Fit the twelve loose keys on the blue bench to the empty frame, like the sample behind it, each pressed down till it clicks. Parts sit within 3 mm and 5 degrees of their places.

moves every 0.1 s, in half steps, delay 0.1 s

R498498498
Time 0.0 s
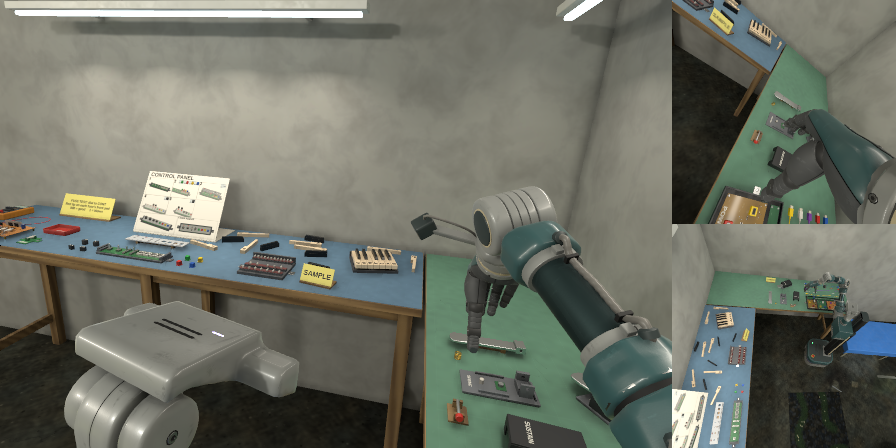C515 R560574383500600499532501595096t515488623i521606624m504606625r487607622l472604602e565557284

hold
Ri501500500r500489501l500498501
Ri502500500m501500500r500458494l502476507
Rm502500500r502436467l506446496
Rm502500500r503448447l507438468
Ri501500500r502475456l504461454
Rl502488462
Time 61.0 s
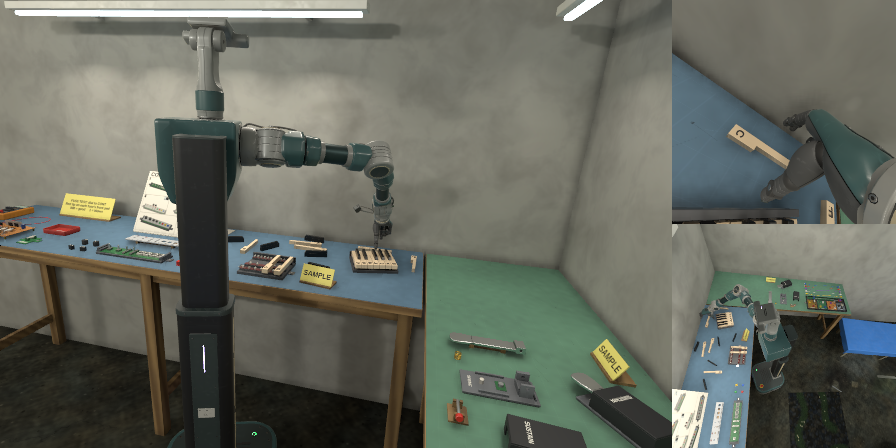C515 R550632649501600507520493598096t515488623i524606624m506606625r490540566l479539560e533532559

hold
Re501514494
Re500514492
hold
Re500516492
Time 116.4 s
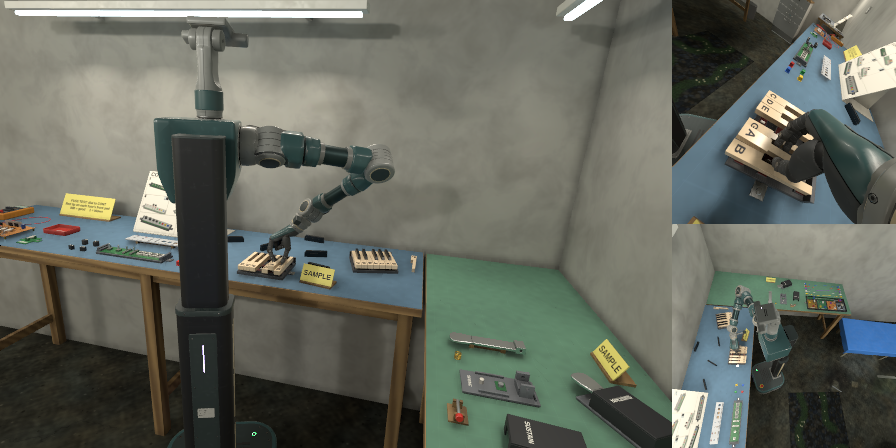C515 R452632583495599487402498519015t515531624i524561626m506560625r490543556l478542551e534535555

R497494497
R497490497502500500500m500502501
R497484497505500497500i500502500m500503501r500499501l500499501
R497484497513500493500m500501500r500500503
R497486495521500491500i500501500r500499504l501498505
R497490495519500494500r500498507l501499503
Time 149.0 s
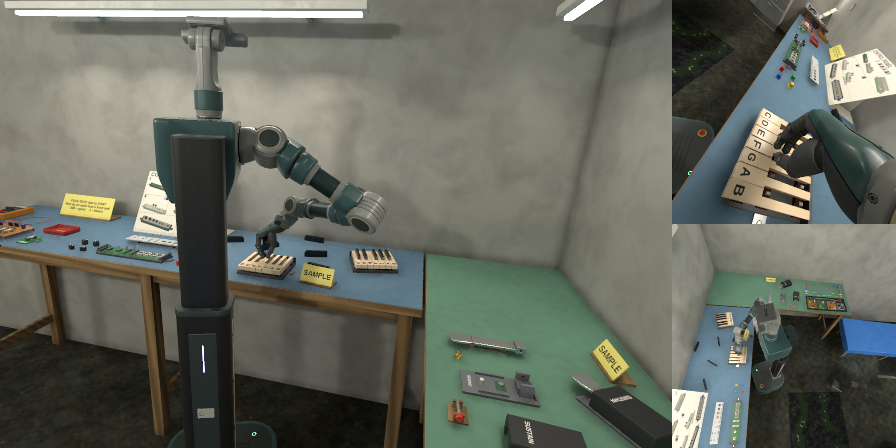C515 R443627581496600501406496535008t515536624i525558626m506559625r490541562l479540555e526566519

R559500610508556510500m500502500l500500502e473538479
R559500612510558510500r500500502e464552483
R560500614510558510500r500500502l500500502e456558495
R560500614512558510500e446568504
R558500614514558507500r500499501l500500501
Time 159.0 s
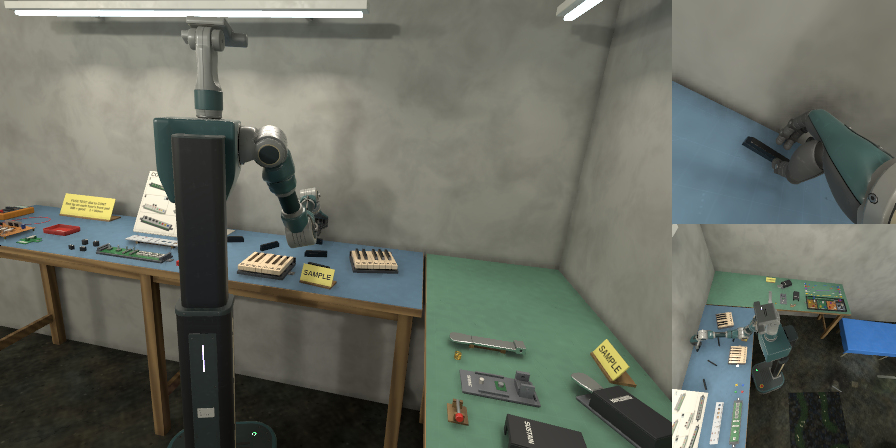C515 R480635670500600500535500594021t515529624i524564625m506565625r490540566l479539560e474600566

R498512498i500496500
R497508497t500504500i500496500m500496500
R498504498t500504500i500496500m500496500
R498500498t500504500i500495500m500496500
Rt499500500i500495500m500496500
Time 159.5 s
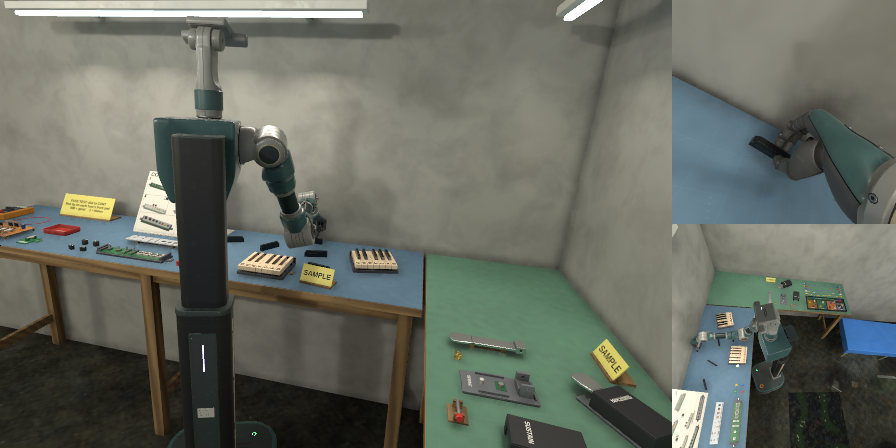C515 R479638671500600500535500594011t515534624i524560625m506560625r490540566l479539560e473600566

Rt500503499i500499500m500499500
Rt501508498i499498499m500498499r500500499l500500499
Rt502514496i499497498m500497498r500500497l501500497
Rt502514495i499495497m500495497
Rt501513496i499493498m500493497r500500497
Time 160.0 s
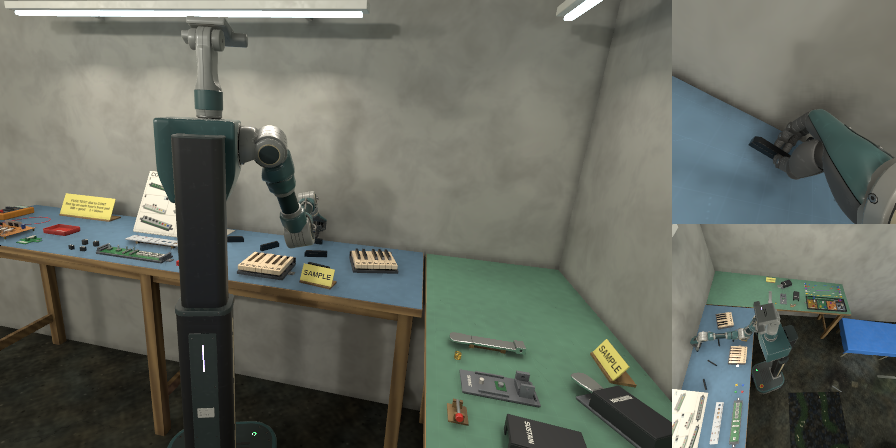C515 R479638671500600500535500594007t515535624i524558626m506558625r490540566l478539559e473600566

Rr500500497l501500497
Ri498492498
Rr500500497
Rr500500497l500500498
R497488497
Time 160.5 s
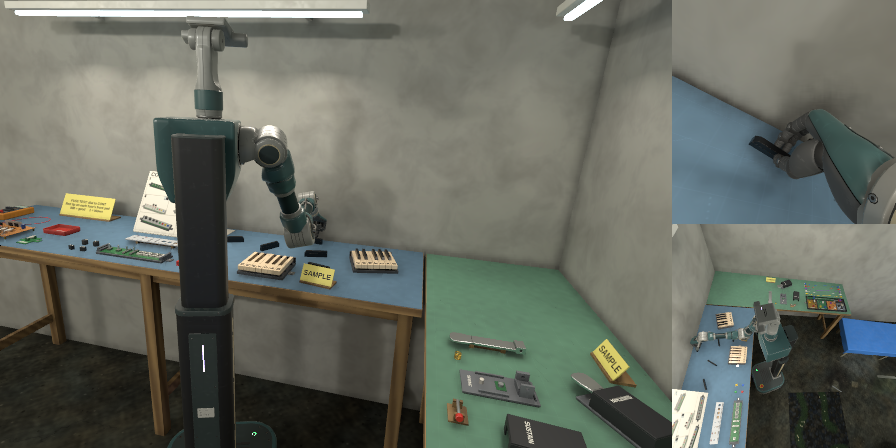C515 R479638671500600500535500594006t515536624i524557626m507557625r490540561l479539555e473600566

R497472495500498500500i499494498r500501497l500500498
R494446483500490500500
R490428465498480500500
R483436434496462501500r499501499l500501499
R475458405492444502500
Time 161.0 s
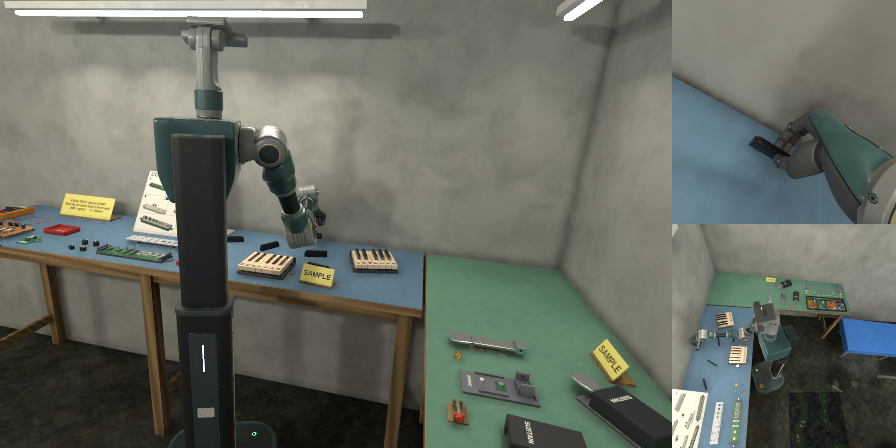C515 R478629668500600499529501596006t515536624i524557626m507557625r490541557l479539552e475600564

R468482384490430500500
R464492375489424498500r500502499l500501499
R463500369487422499500
R463502369487420499500
R461502369489420496500
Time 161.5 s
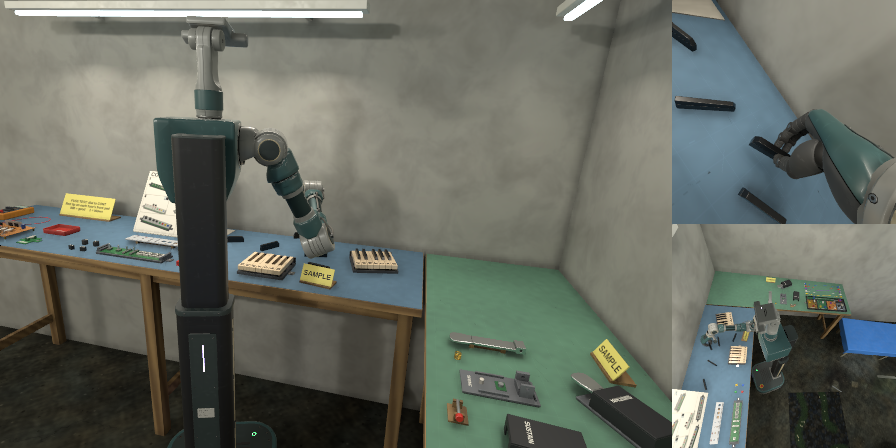C515 R471623640503600493473508596006t515536624i524557626m507557625r490543556l478541551e491599545

R461502369491420496500
R461502371490422494500
R464502375490426494500
R467502388492432493500e538470457
R472502402495440495500
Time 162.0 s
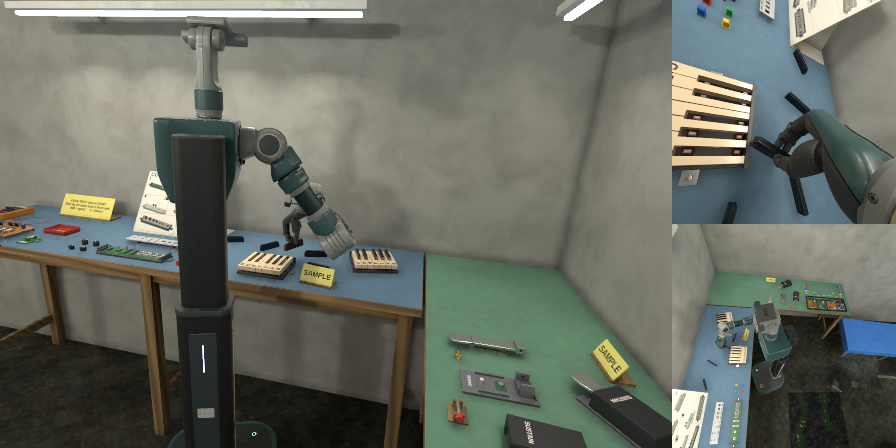C515 R462623609514599491420517557006t515536624i524557626m507557625r490543556l478541551e506591529

R477502421497452495500
R482502436497464495500
R487504458497476497500
R490508474498486498500
R495514487498492500500
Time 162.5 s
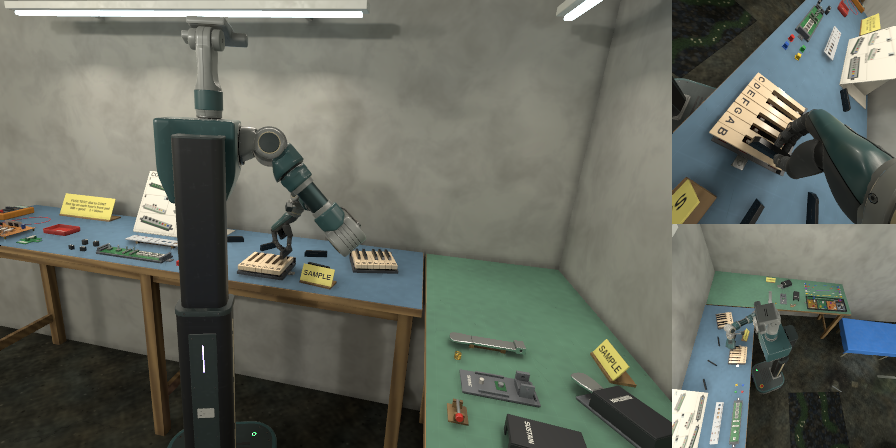C515 R458624590522597495405522522006t515536624i524557626m507557625r490543556l478541551e511586523

R497516495
R500512498
hold
R498500498
hold
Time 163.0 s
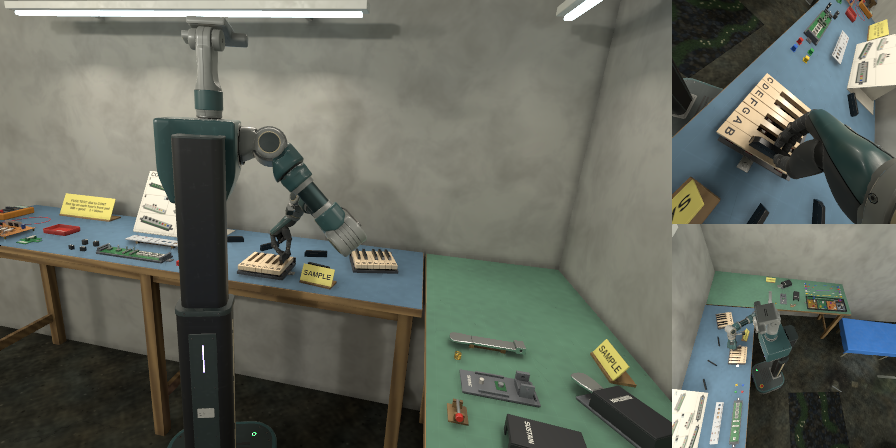C515 R457626589522597495404522519006t515536624i524557626m507557625r490543556l478541551e512586522

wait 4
R498500500
hold
hold
hold
R496500501500502498500
R495504503499504496500
R493508504499504496500
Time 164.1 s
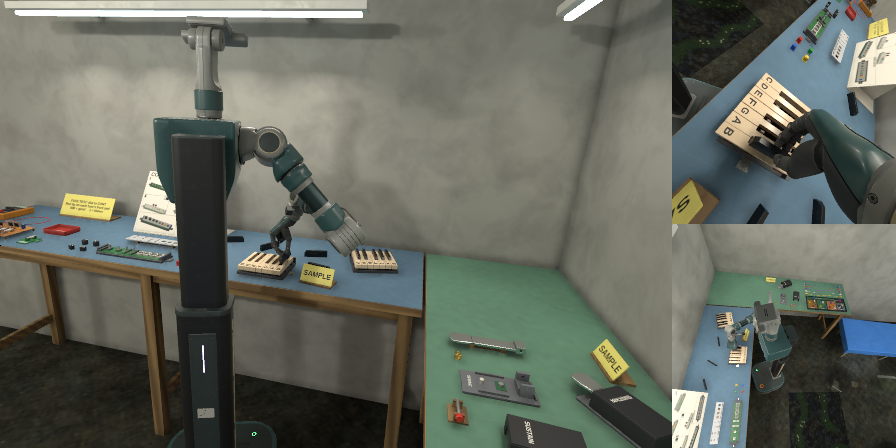C515 R457627589522597495405523520006t515536624i524557626m507557625r490543556l478541551e511586522

R490510502
R492508500500500502500
R495506497501500506500
R501504496503500514500
R505506495505500523500
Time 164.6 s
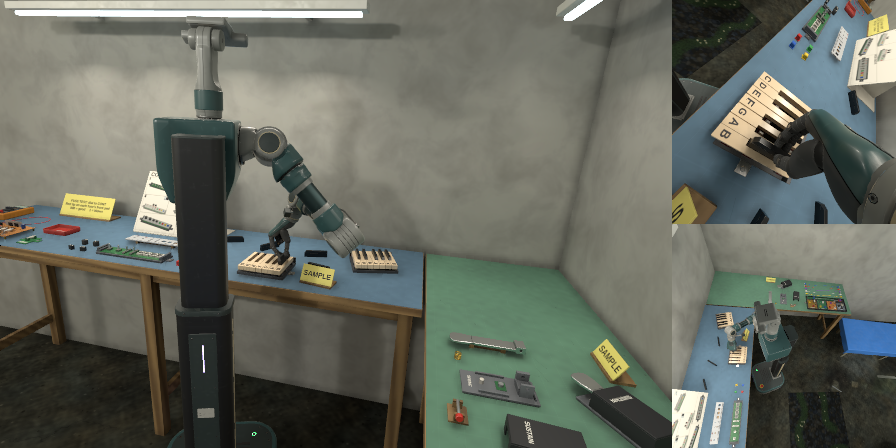C515 R456629590521598495405522521006t515536624i524557626m507557625r490543556l478541551e510587522

R509506496506500529500e497492449
R509506496506500529500
R508508498505500523500
R504508499503500514500
R502510500
